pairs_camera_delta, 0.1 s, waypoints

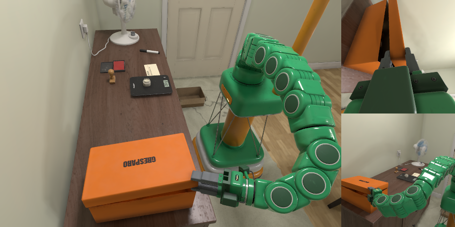R 72 192 621, -96 -12 27, -7 -80 -59, 35. Camera 734, 4 -72 -69

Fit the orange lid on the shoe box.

position x=+4 y=+8 z=+2 rotation rx=+1.4 ry=-1.1 rz=+1.0 grip=-35
